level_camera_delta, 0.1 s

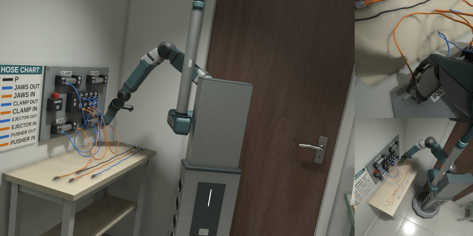R -364 464 2064, -37 53 76, -35 68 -65, 3, tips 18 34 105, 18 62 108, 7 42 65. Base. Camera 602, 3 18 98, 99 -15 0

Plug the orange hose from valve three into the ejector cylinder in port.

R500500499500500500499t500499502i500495500m499501509 B500500500
